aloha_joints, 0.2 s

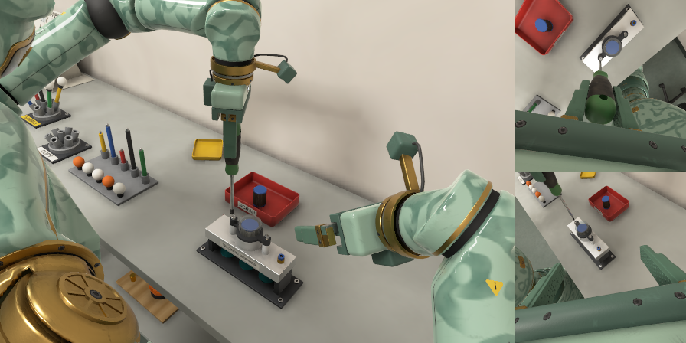R joints 51 75 -20 119 -89 88 -57, 431 -260 269, 25 71 -66, 94 -33 0, 110. L joints 123 8 -89 89 -104 116 -5, 427 -22 284, 0 0 -100, -74 -68 0, 32. Torso joints 299. Base. Camera 80 -455 614, 57 60 -57, 75 -66 5
[2.154, 0.142, -1.559, 1.550, -1.823, 2.031, -0.081, 0.29, 0.892, 1.310, -0.341, 2.079, -1.550, 1.537, -0.986, 1.00, 0.299, 0.000, 0.000, 0.000]

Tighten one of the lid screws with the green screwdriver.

[2.135, 0.138, -1.536, 1.549, -1.859, 2.058, 0.405, 0.20, 0.891, 1.310, -0.341, 2.079, -1.550, 1.537, -0.986, 1.00, 0.299, 0.000, 0.000, 0.000]
